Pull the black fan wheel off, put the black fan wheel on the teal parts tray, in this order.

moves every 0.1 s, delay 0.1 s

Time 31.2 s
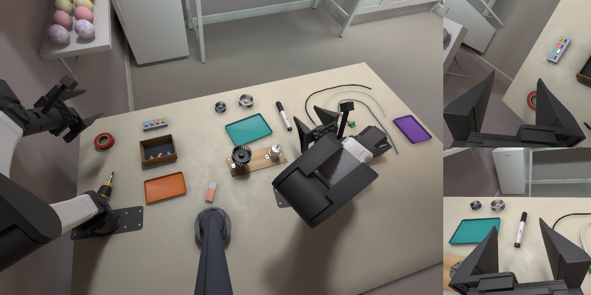C560 R567627357458529586587487547075 L407613356519564574558554439075

hold
R498499499500498497500
R495497497500494493500
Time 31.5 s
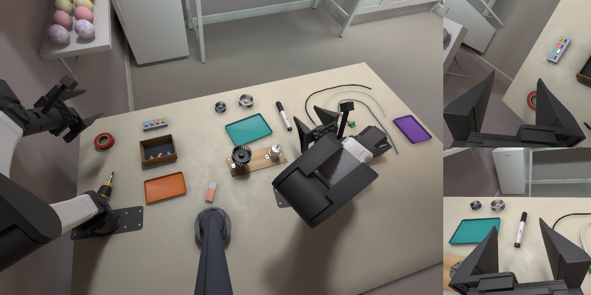C560 R567627357458530586587487548075 L407613356519564574558554439075

R492493495500488487500
R488491493500482482500
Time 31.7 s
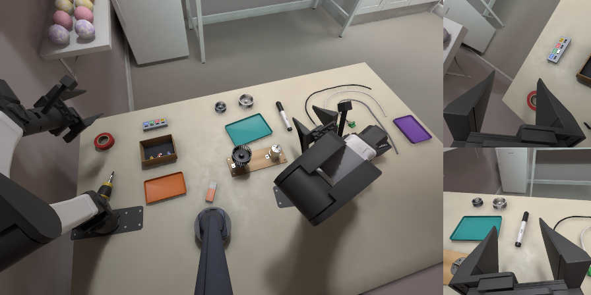C560 R566627356456531584585483550075 L407613356519564574558554439075

R484490490502477477500
R479490486503471474500
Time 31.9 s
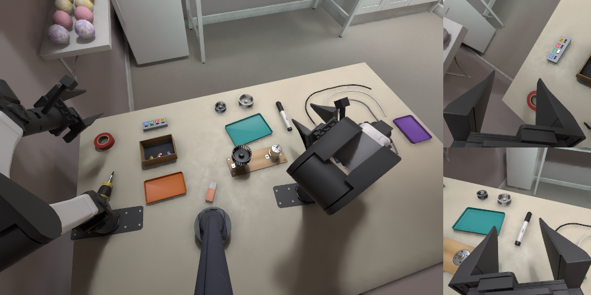C560 R563624354449538577573471562075 L407613356519564574558554439075

R477491484504469472500
R477492483506467472500
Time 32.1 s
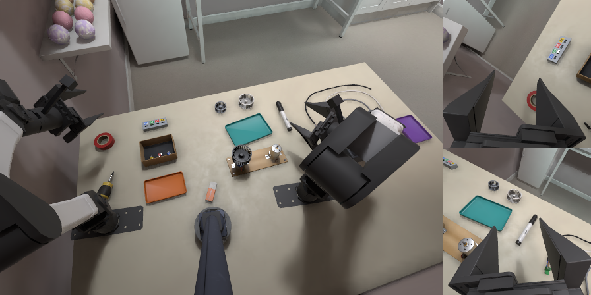C560 R559623352442546567553458574075 L407613356519564574558554439075

R477494483508467473500
R477496482509466474500
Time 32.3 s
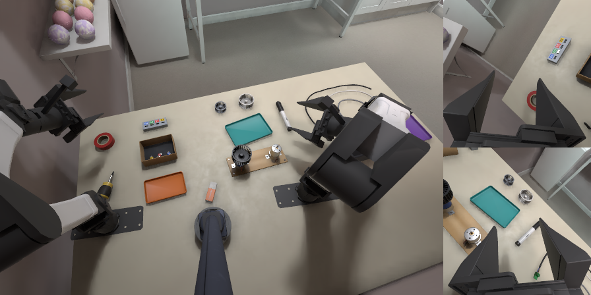C560 R554621348438555556526447580075 L407613356519564574558554439075

R477496482510466475500
R478496483511466476500
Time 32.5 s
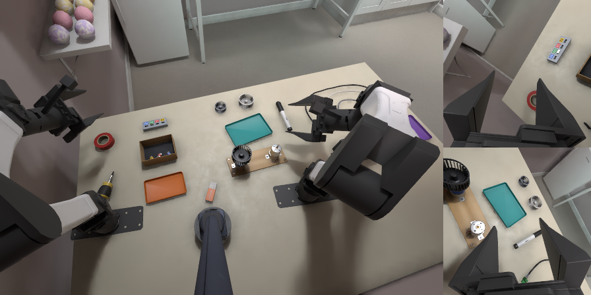C560 R549621345436562545498440580075 L407613356519564574558554439075

R478496484513465477500
R478498484514465478500
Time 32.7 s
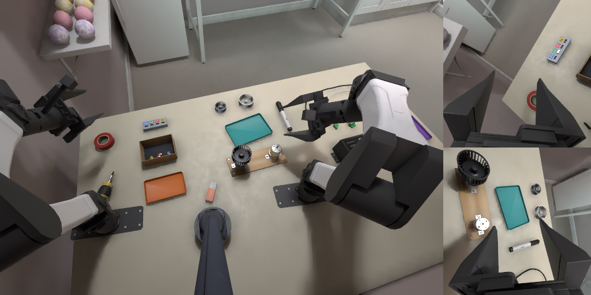C560 R545620342437569535470436571075 L407613356519564574558554439075

R477499484514465479500
R478499485515465481500
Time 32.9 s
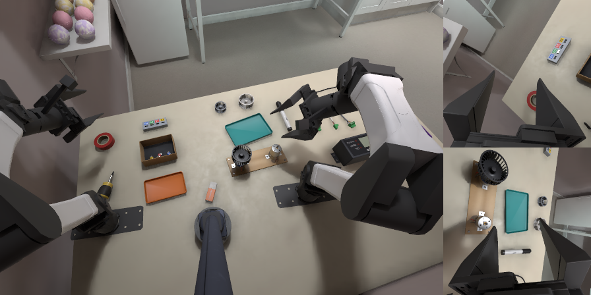C560 R540620338439575526445437555075 L407613356519564574558554439075

R480499487516464482500
R481499487517464483500
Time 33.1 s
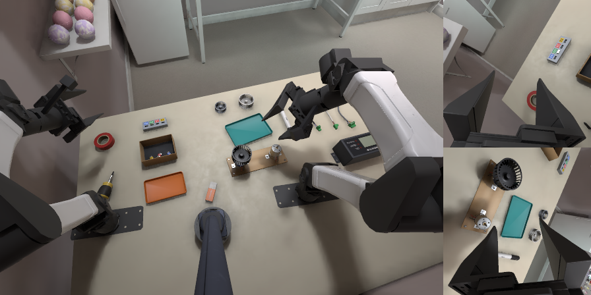C560 R536620335444580519427441533075 L407613356519564574558554439075

R481500489517464484500
R480501490517463484500
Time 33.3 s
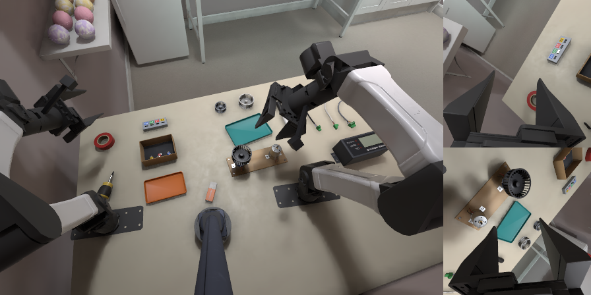C560 R532620332449585515415447507075 L407613356519564574558554439075

R481501491517463485500
R481502491518462487500
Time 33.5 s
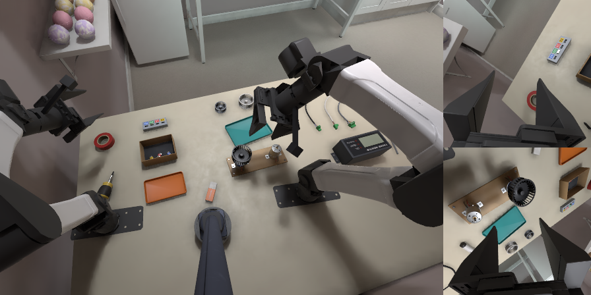C560 R529621330453587512412455487075 L407613356519564574558554439075

R482502491518462488500
R483503492518463488500
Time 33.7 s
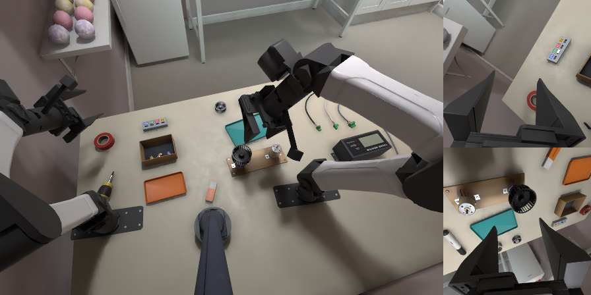C560 R524621327460591511418469453075 L407613356519564574558554439075

R485502494517465490500
R488501495515469492500
